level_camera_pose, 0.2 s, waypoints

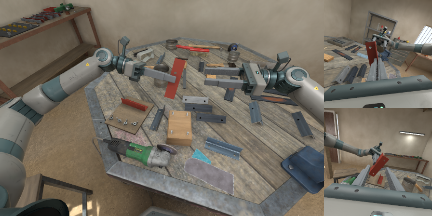R 166 299 432, -98 7 20, 20 2 98, 58. L 39 319 444, 96 20 -18, -7 -44 -89, 3. Base. Head 11 47. Camera 599, 0 73 68, 100 0 0
R541575358402507520520502598058 L510580361596520482493456411003 B500500500 E500500

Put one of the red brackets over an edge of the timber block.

R541566358403510520520501598058 L516566359598496481481488403000 E499500
